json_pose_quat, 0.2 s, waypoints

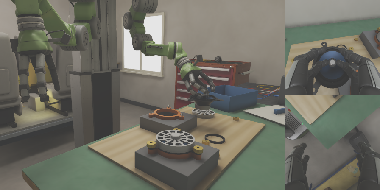R 357 -502 233, 15 2 -99, 78 -61 11, 126, tips 18 -74 147, 18 74 147, -18 74 147, -18 -74 147. L 535 66 161, 75 -16 -64, -21 -98 0, 34, tips 18 25 147, 18 -25 147, -18 -17 146, -18 17 146. Base. Camera 907 -726 351, -65 72 -23, 74 67 1
{"right": {"position": [0.357, -0.502, 0.233], "rotation": [0.023, 0.895, 0.440, 0.073], "gripper": 0.126, "thumb": [0.018, -0.074, 0.147], "index": [0.018, 0.074, 0.147], "middle": [-0.018, 0.074, 0.147], "ring": [-0.018, -0.074, 0.147]}, "left": {"position": [0.535, 0.066, 0.161], "rotation": [0.043, 0.901, -0.097, 0.421], "gripper": 0.034, "thumb": [0.018, 0.025, 0.147], "index": [0.018, -0.025, 0.147], "middle": [-0.018, -0.017, 0.146], "ring": [-0.018, 0.017, 0.146]}, "base": [0.000, 0.000, 0.000]}

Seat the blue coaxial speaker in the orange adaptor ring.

{"left": {"position": [0.491, 0.026, 0.160], "rotation": [0.065, 0.896, -0.135, 0.417], "middle": [-0.018, 0.005, 0.136], "ring": [-0.018, -0.005, 0.136]}}
